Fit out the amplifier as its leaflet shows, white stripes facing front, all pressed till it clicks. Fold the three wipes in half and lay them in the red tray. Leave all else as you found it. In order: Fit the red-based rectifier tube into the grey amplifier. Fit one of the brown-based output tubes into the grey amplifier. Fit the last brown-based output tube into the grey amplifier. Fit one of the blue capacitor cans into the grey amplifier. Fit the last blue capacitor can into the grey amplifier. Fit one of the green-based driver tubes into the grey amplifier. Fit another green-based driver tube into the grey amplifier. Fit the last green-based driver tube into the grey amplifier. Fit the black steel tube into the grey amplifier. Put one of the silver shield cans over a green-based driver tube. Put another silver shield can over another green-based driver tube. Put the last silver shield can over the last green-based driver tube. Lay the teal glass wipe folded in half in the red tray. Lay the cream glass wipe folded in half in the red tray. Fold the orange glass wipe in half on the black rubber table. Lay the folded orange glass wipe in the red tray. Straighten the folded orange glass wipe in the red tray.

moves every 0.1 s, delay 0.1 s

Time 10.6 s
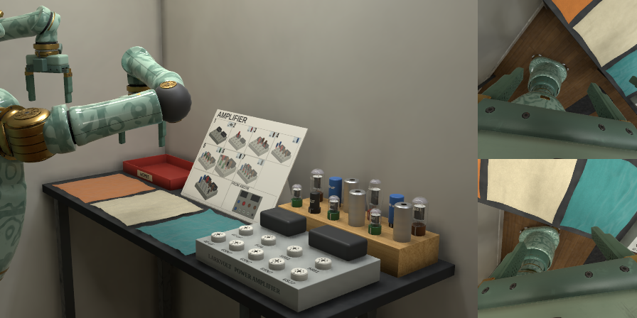C513 R436594695500600499595500468110e464554631 L368568720500600501595501468110e298527728

hold
R499496499e499493498 L499496499e498492496
R499488499e497480495 L499489498e495476488
R499479498501500499500e494469494 L499479497e495468485
R499473498e493464493 L499473497501500499500e497468486
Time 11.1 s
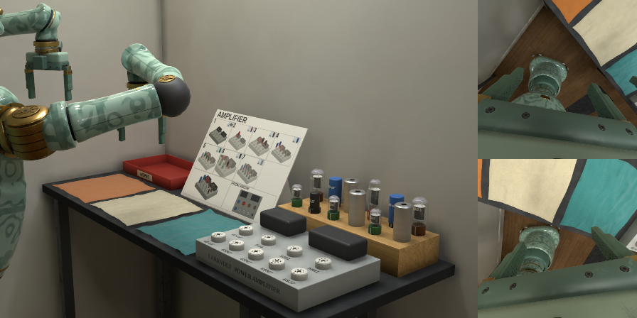C513 R436590695500600500595499468110e463546629 L368563719499600501595501468110e297519724

R499472499e492465495 L499472499e500480494
R500475501e493469496 L500476501e500481495
R501478501e494472497 L500479502e500479493
R500482500e495475498 L500482501e499476491
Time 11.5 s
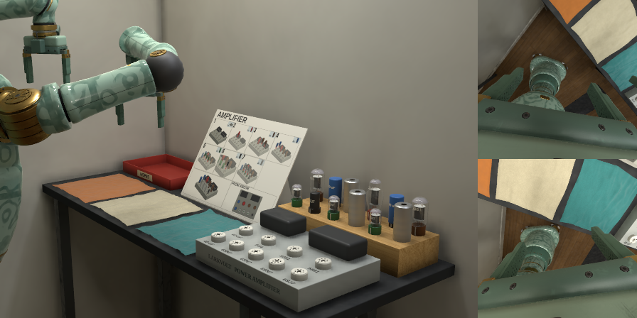C513 R436579695501600500595499468110e460533628 L368553719500600501595500468110e296510721

R500489500500500500500e496480499 L501489500e500480493
L501497501500500500500
R501501500 L500501501
hold
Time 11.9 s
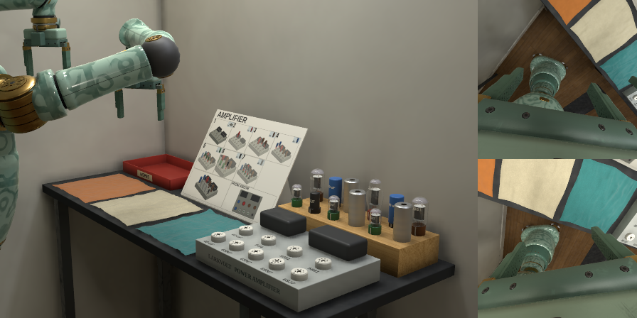C513 R436577695500600500595499468110e459528627 L368551719500600501595501468110e296504719

R500498500500500500500 L500498499500500500500
R499498499 L499498498
B500499499
B502497498
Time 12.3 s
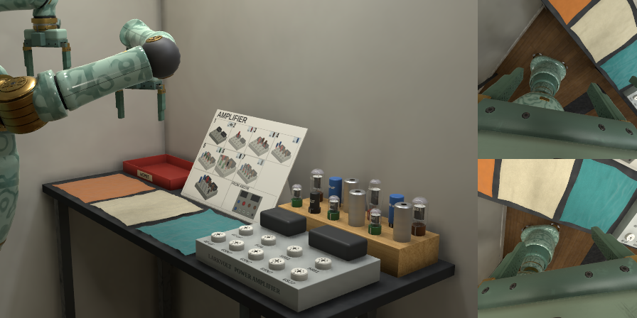C513 R436577695500600500595499468110e459528627 L368550719500600501595501468110e296505719

B505494495
B508490492
B510487490
B512484488
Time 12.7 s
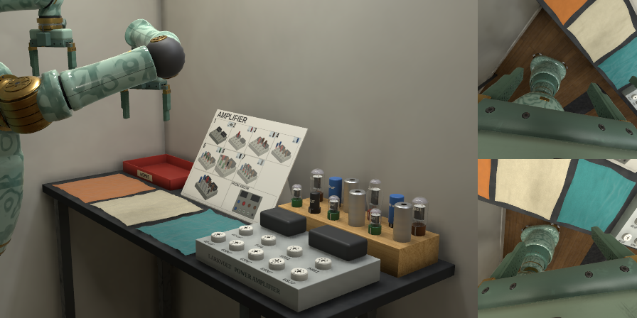C513 R441577694501600500594499466110e462528626 L374550720500600501594500467110e300505720

B514481485
B516477482
B518475480
B520472478
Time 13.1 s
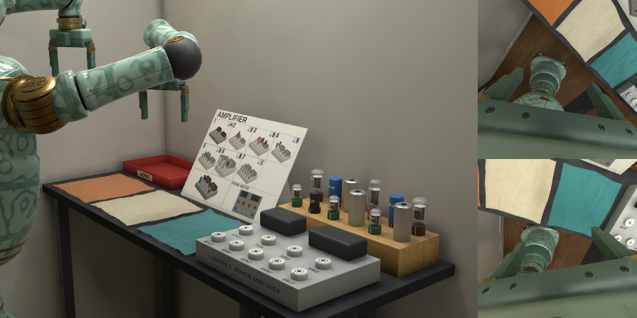C513 R457577689500600500592499461110e475528620 L391551719500600501592501462110e319505724

B522470477
B522469476
B524467474
B525466473
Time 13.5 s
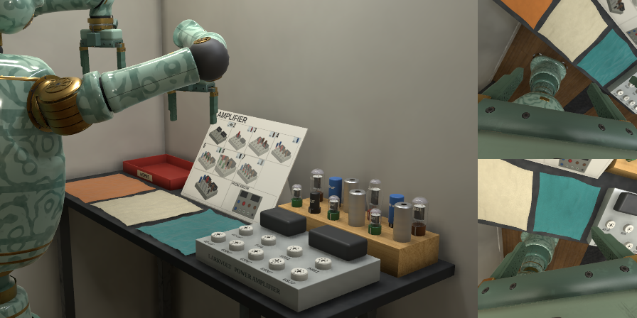C513 R475577683500600500590499456110e487528614 L411551717500600501590501456110e336505726

B526464472
B526464472
B526463472
B525464472
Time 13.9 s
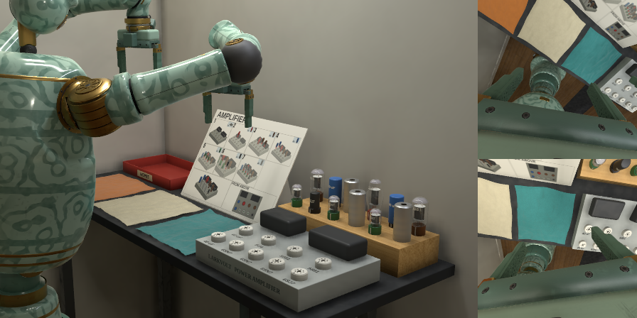C513 R498577674500600500586500449110e504528604 L437551712500600501586501449110e363505727

B525464473
B525465473
B525466474
B524468474
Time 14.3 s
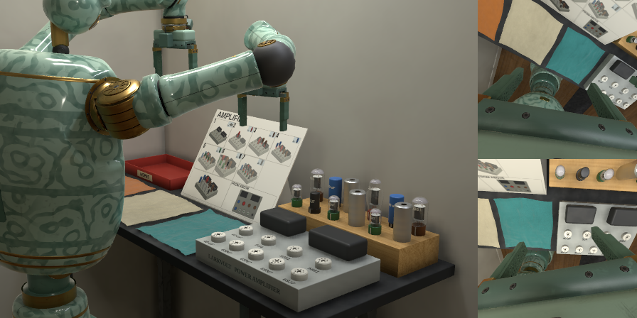C513 R520577662500600500582500442110e521528592 L462550705500600501582501442110e390505726

B522469476
B521471477
B519473479
B517476481
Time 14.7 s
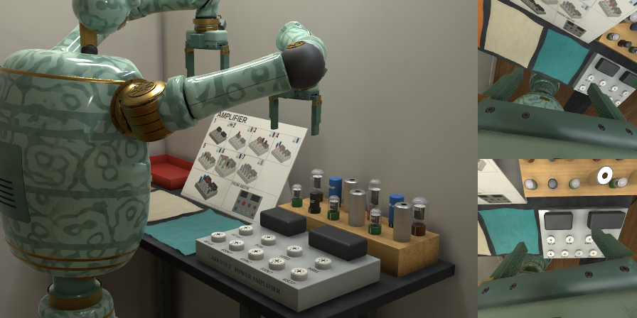C513 R538577651500600500577500437110e534528581 L484550698500600501578501437110e414505724

B515478483
B514482486
B511485488
B509488491
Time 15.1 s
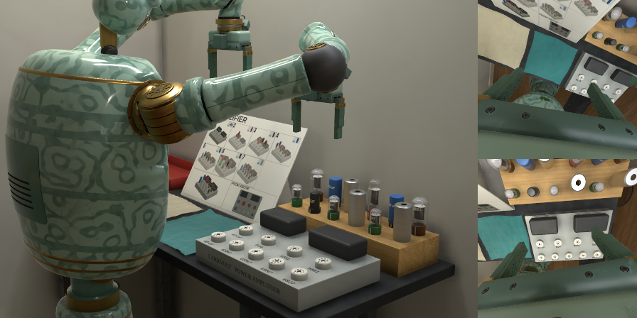C513 R550577642500600500574500433110e543528572 L498550692500600501574501433110e430505721

B506492494
B504495496
hold
hold
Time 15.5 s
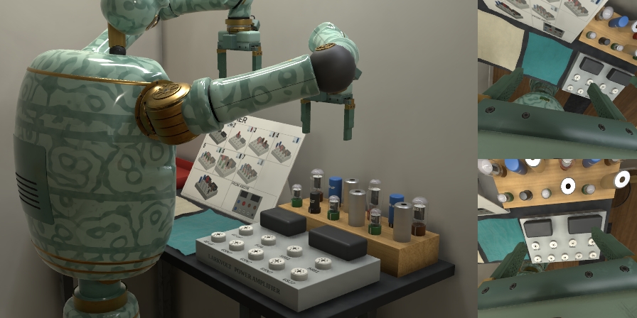C513 R555577639500600500573500432110e547528568 L503551690500600501573501432110e437505719

hold
R506502503500502500460
R514505506500505500460
R522510510500508500460
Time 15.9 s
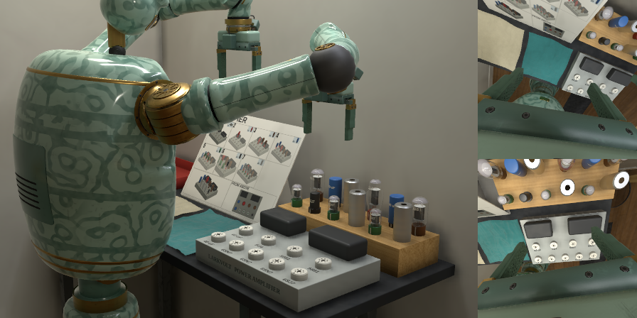C513 R556577640500600499572500430095e547528569 L503550690500600501573501432110e437505719

R528512513500511500476
R532513515501512500500
R535514516501513499500
R536515516501513499500
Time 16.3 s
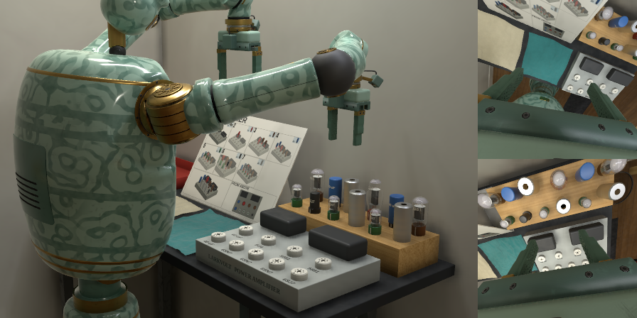C513 R570583647499600500558500419070e549532578 L503550690500600501573501432110e437505719

R535516516500513499500
R530519515501511499500
R526524513501508499500
R521529510501505499500
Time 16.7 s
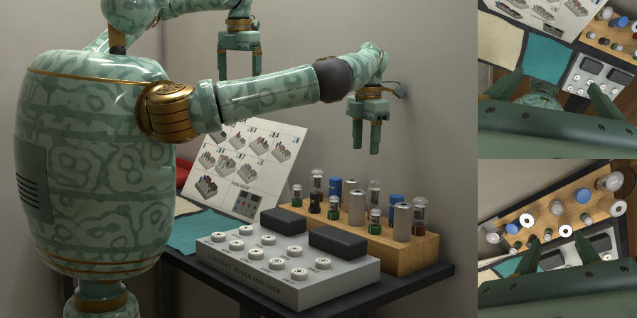C513 R581590652499600500546500411056e549535587 L503551690500600501573501432110e437505719

R517531508500503499500
R512527505500502499500
R508520503500502499500
R504510502
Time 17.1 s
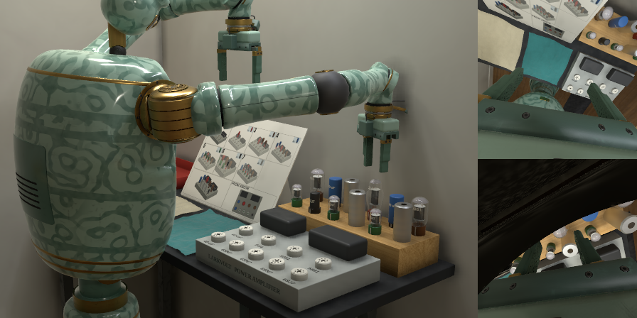C513 R588602655499600500542500409056e549543595 L503551690500600501573501432110e437505719

hold
hold
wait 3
R499499499
hold
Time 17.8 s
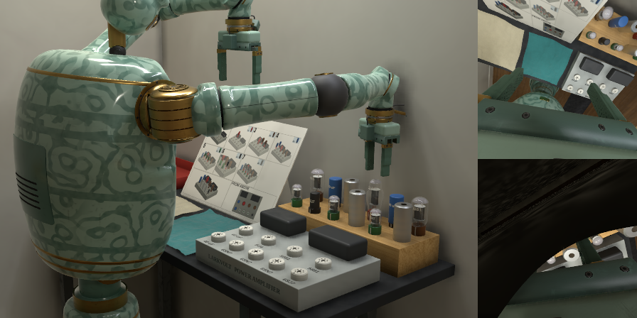C513 R589604656500600500541500409056e548545596 L503550690500600501573501432110e437505719

hold
hold
R498507498500500500503
R497515496
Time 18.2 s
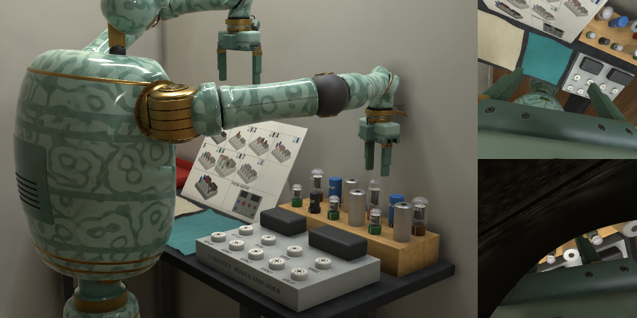C513 R588605655500600500541500409059e549545595 L503550690500600501573501432110e437505719

R498523495
R499527497
R499530499
R499529500
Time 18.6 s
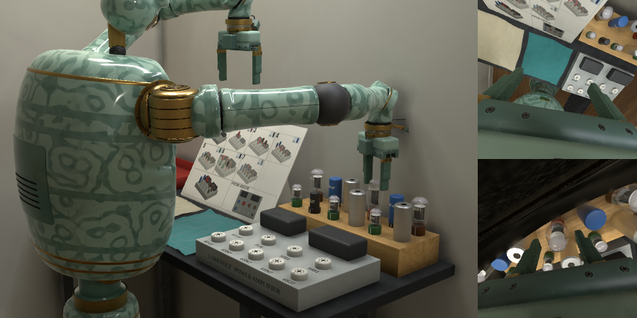C513 R588614654500600500541500409059e549549594 L503550690500600501573501432110e437505719

R499522500
R499514500
R500506500
hold
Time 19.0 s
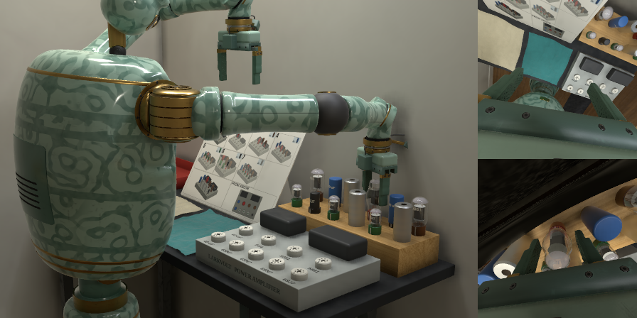C513 R587623654500600500541500409059e549554595 L503550690500600501573501432110e437505719

hold
hold
R499499500500500500492
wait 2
R500499499500500500492
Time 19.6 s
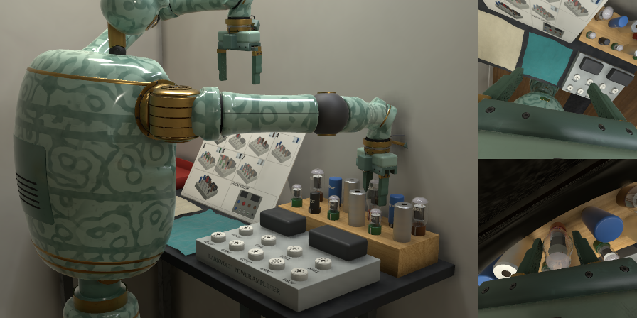C513 R588623654500600500541500409051e549554595 L503550690500600501573501432110e437505719

hold
R500499500500500500492
R499499500
R499499500500500500492
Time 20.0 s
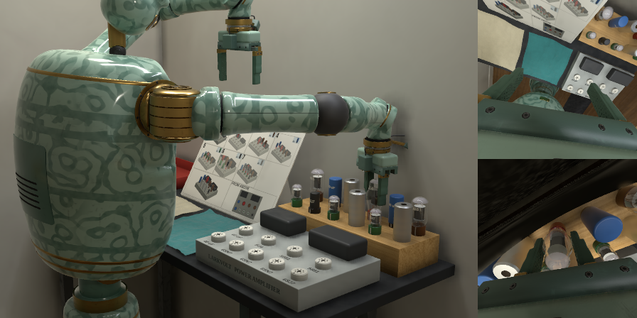C513 R588623654500600500541500409044e549554595 L503550690500600501573501432110e437505719

hold
hold
hold
R499494500
R499488500
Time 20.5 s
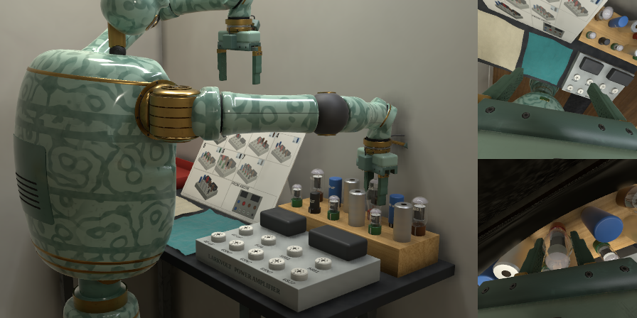C513 R588622654500600500541500409044e549554595 L503551690500600501573501432110e437505719

R499480499
R499474499
R499467499e500480497
R499461500
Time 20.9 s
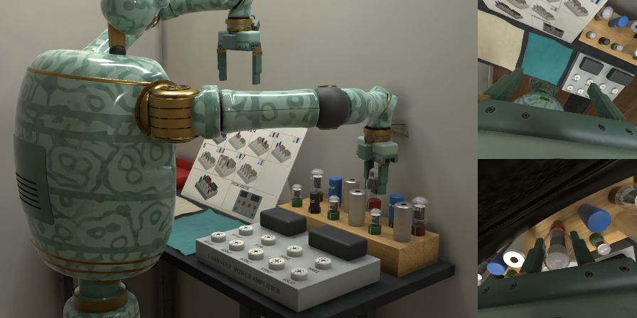C513 R587612654500600500541500409044e549548593 L503551690500600501573501432110e437505719

R500456499500500500500
R498456499
R491463496500499500500
R483472493500498500500
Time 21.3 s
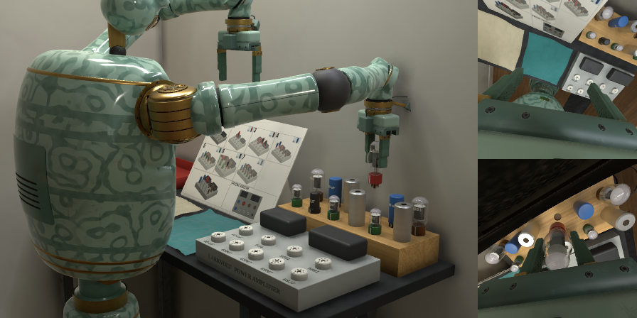C513 R586595654500600500542500409044e549540592 L503550690500600501573501432110e437505719

R472484489500496500500
R463495485500495501500
R458500482500495501500
R457501482499495501500
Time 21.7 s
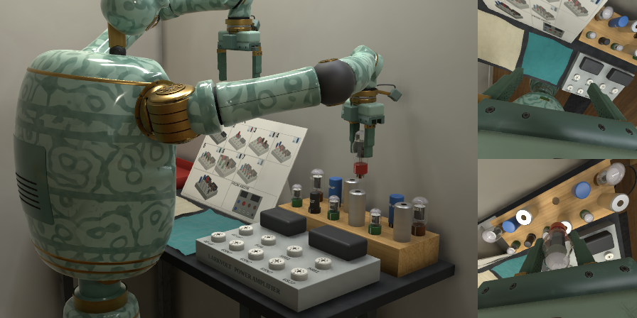C513 R575591649501600501546500411044e550536583 L503551690500600501573501432110e437505719

R457502482499495501500
R457506483499495501500
R459511483500495501500
R461516483500495501500
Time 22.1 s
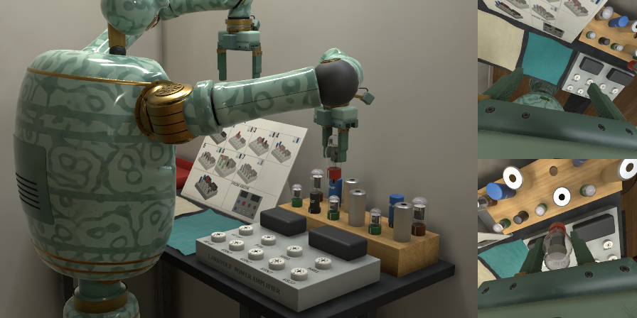C513 R556593641501600500553500415044e549535569 L503550690500600501573501432110e437505719

R462519483500495501500
R461519484500495501500
R463518484499496501500
R465517485499496500500
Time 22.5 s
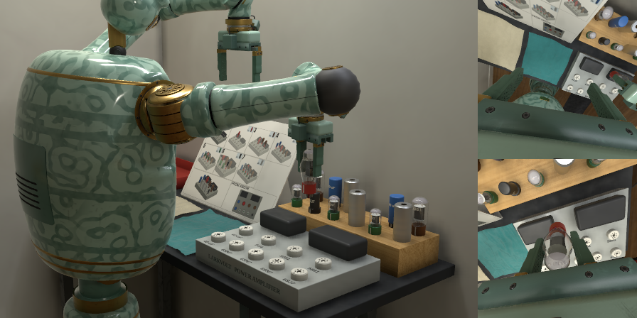C513 R542600634500600501559500419044e549538563 L503551690500600501573501432110e437505719

R470515487500496500500
R475512489500497501500
R481509492500498501500
R486506495
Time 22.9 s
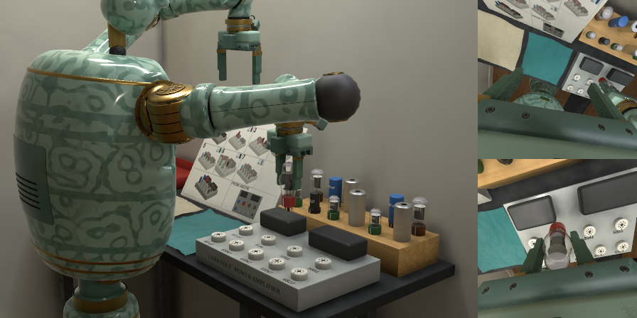C513 R530606629500600500562500422044e549541560 L503550690500600501573501432110e437505719

R492503497500499500500
hold
hold
hold
hold
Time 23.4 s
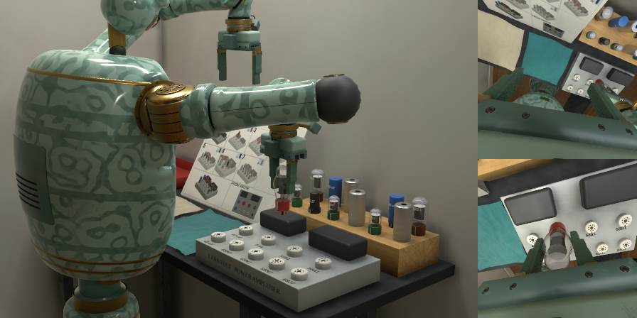C513 R528607628500600500563500422044e549541560 L503550690500600501573501432110e437505719

R496502497
R493505495
R490509492
R487511491500501500500
R486511490
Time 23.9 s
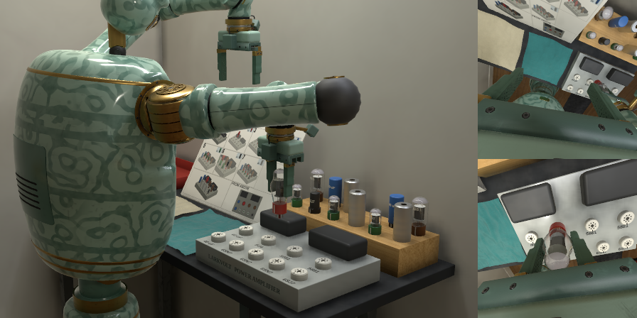C513 R525609626500600500563500422044e549543558 L503550690500600501573501432110e437505719

R487511490
R490513492
R493514495
R496512498
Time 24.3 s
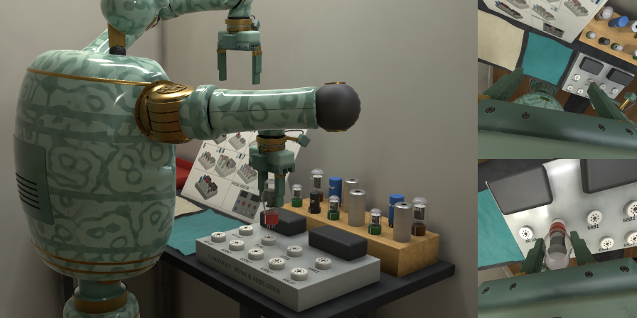C513 R521614622500600500562500422044e549545557 L503550690500600501573501432110e437505719

R499507499
R499503500
hold
hold
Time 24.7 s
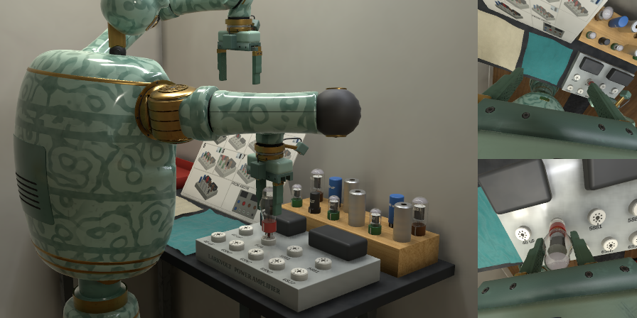C513 R520618622500600500562500422044e549547558 L503550690500600501573501432110e437505719

hold
R500502500
R500504499
R500505499
R500504500
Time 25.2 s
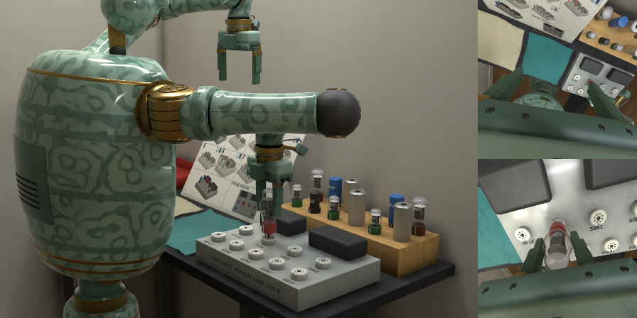C513 R520619622500600500562500422044e549548557 L503550690500600501573501432110e437505719

R500504500
R500504500
R500505499
R500505499
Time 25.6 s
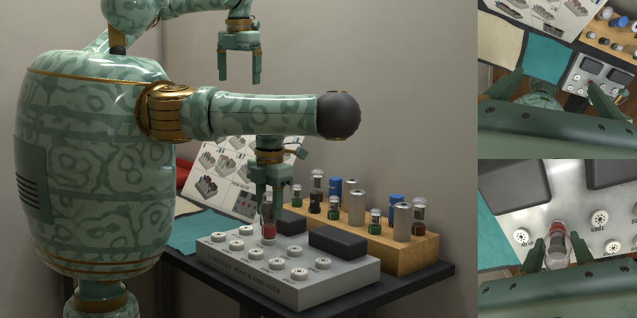C513 R520621622500600500562500422044e549549558 L503550690500600501573501432110e437505719

R500505499
R500505500
hold
R500506499
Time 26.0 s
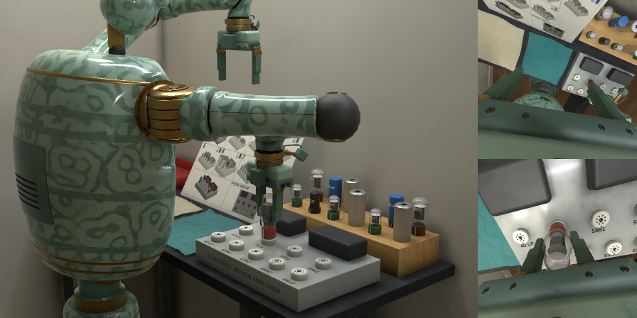C513 R520621622500600501562500422044e549550558 L502550690500600501573501432110e437505719

hold
hold
R500507499
R500508499
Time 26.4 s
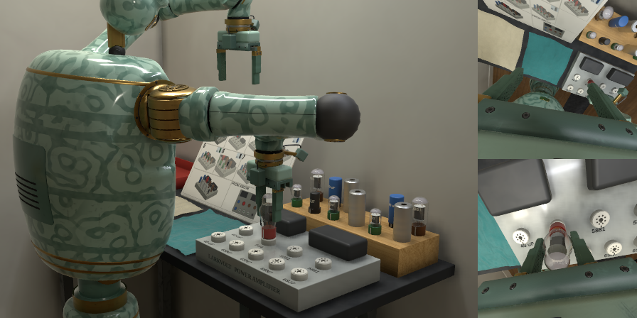C513 R520622622500600501562500422044e549550558 L502550690500600501573501432110e437505719

R500509499
R500510499
R500512499
R500513499
hold
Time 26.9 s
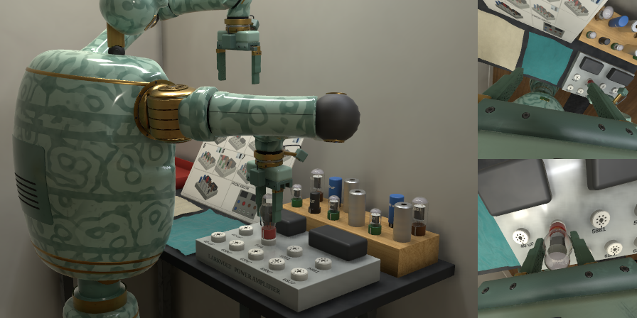C513 R520622622501600501562500422044e549550558 L502550689500600501573500432110e437505719

hold
R500510499
R500506499
R500503499
R500500499
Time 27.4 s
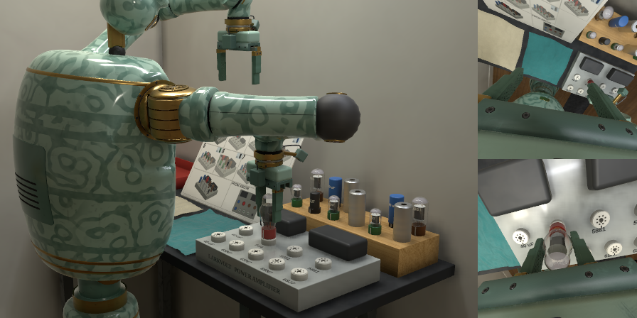C513 R520622622500600501562500422044e549550558 L503551690500600501573501432110e437505719

R500498499
R500497500
R500496500
hold
hold
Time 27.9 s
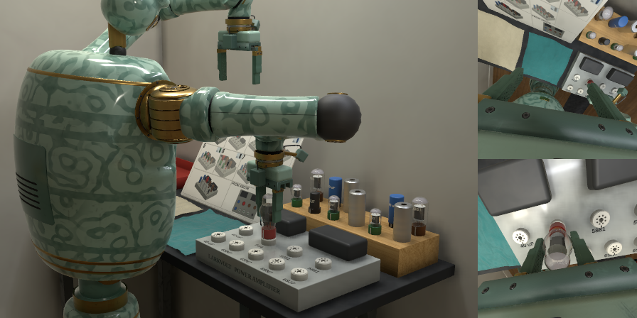C513 R520622622500600500562500422044e549550558 L503550690500600501573501432110e437505719

R500496499500500500512
hold
hold
hold
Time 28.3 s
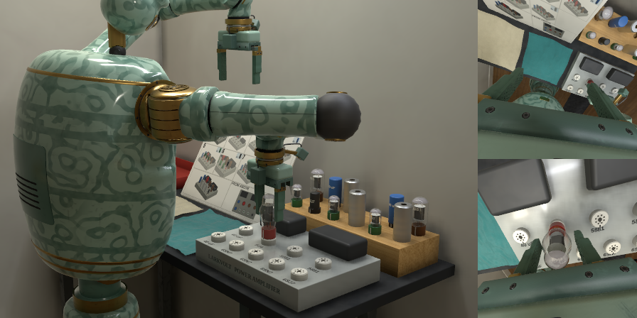C513 R520621622500600500562500422056e549549557 L503550690500600501573501432110e437505719

R500501500
hold
hold
hold
hold
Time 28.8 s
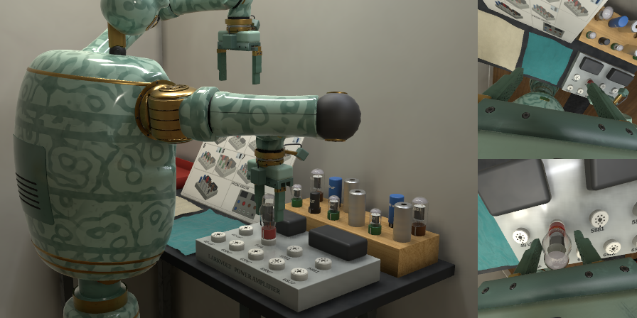C513 R520621622500600500562500422056e549549558 L503550690500600501573501432110e437505719

hold
R499500500
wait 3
R499491500
R499482500
R499470500
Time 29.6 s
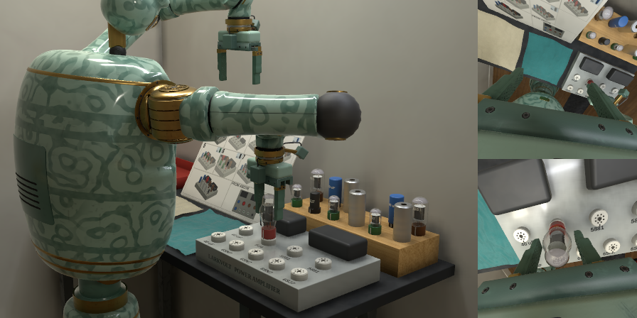C513 R520618622500600500562500422056e549547557 L503550690500600501573501432110e437505719

R499463500
R500460502500499500500
R502464506500497500500
R506477514500491500500
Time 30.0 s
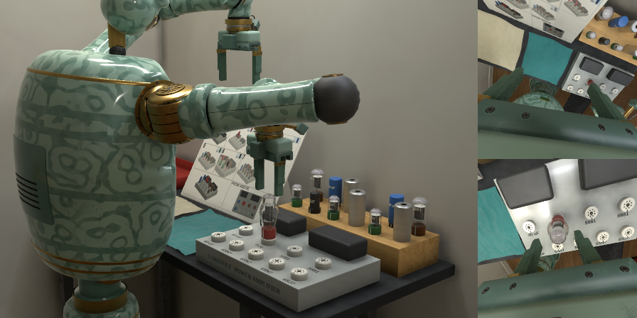C513 R520604622500600501563501423056e548541556 L503550690500600501573501432110e437505719

R511489522501486500500
R513498526502483500500
R513499526502483499500
R513499525502483499500
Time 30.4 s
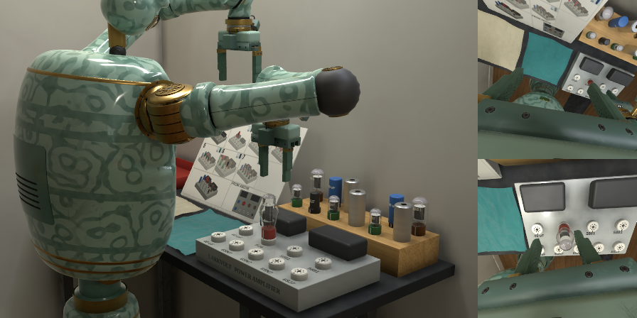C513 R525600633500600503579502439056e549538564 L503551690500600501573501432110e437505719

R513499525503483500500
R513499526503483500500
R513499526503483499500
R514499526502483499500
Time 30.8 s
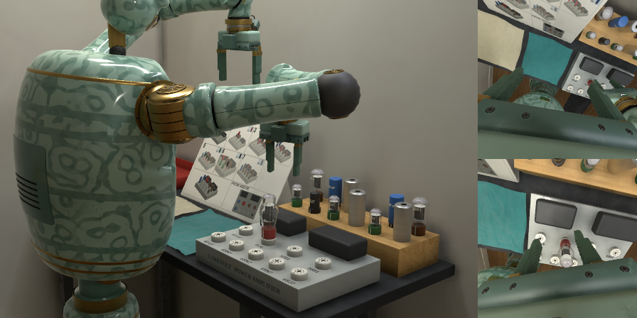C513 R531600644499600506592503460056e550541571 L503550690500600501573501432110e437505719

R514499526502483499500
R513499526503483499500
R512498525503483499500
R513498525503483499500
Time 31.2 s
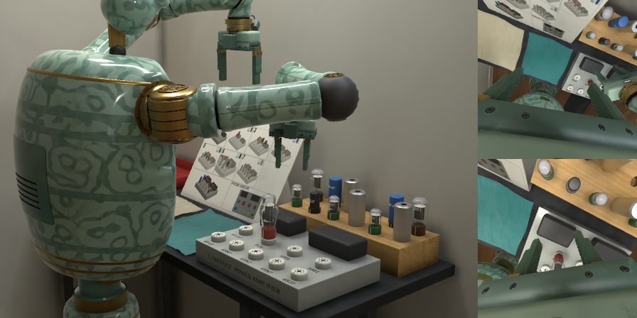C513 R536599655498600508599504485056e551544579 L503550690500600501573501432110e437505719

R513499526502483499500
R513499526502483500500
R512499526502483500500
R512499525503483499500
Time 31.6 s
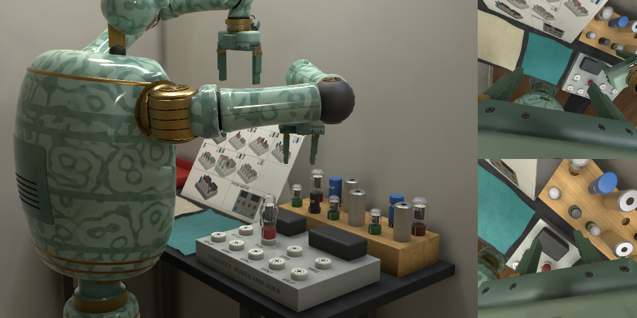C513 R541599664495599510600504507056e550546586 L503550690500600501573501432110e437505719

R513498525503483499500
R513498525503483499500
R513498526503483499500
R513499526502483499500
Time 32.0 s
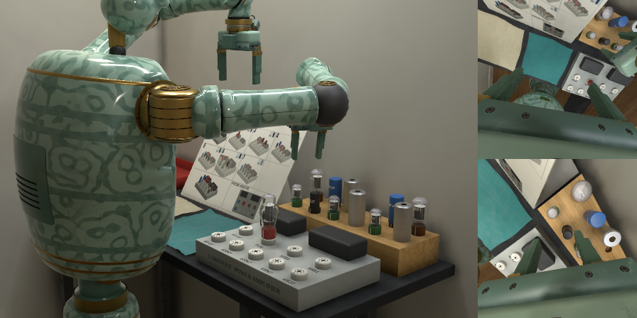C513 R547599676493599512594503534056e548550598 L503550690500600501573501432110e437505719

R513499526502483499500
R512498525503484499500
R512499525503484499500
R511504523502486499500
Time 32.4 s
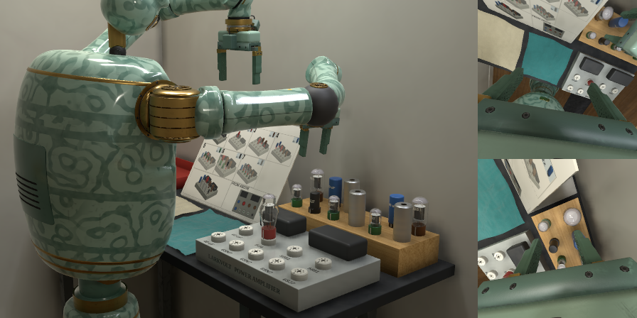C513 R552598687490599513583501556056e544552610 L503550690500600501573501432110e437505719

R508511520502490499500
R505516515501495499500
R502516510
R500510504
